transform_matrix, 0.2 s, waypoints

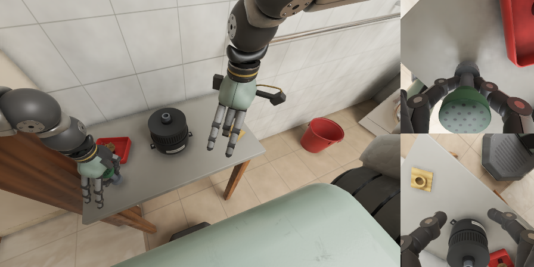R 365 -200 234, 0 -1 -100, -74 67 -1, 54, tips 0 -37 144, 23 103 129, 0 35 146, -23 102 129. L 414 182 58, -1 0 -100, 79 -61 0, 11, tips 0 15 144, 23 -89 140, 0 -14 146, -23 -89 140. Base. Camera 124 -25 557, 57 -20 -79, -33 -94 0
right matrix: -0.668 -0.744 0.000 0.365 -0.744 0.668 -0.009 -0.200 0.007 -0.006 -1.000 0.234; gripper: 0.054; thumb: 0.000 -0.037 0.144; index: 0.023 0.103 0.129; middle: 0.000 0.035 0.146; ring: -0.023 0.102 0.129
left matrix: 0.608 0.794 -0.006 0.414 0.794 -0.608 -0.003 0.182 -0.006 -0.003 -1.000 0.058; gripper: 0.011; thumb: 0.000 0.015 0.144; index: 0.023 -0.089 0.140; middle: 0.000 -0.014 0.146; ring: -0.023 -0.089 0.140
base: 0.000 0.000 0.000

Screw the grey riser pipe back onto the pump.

right matrix: -0.668 -0.744 0.000 0.366 -0.744 0.668 -0.009 -0.200 0.007 -0.006 -1.000 0.234; gripper: 0.055; middle: 0.000 0.036 0.146; ring: -0.023 0.102 0.130
left matrix: 0.607 0.795 -0.008 0.413 0.795 -0.607 -0.003 0.183 -0.007 -0.004 -1.000 0.064; gripper: 0.000; thumb: 0.000 -0.001 0.137; index: 0.023 -0.085 0.142; middle: 0.000 0.011 0.133; ring: -0.023 -0.085 0.142
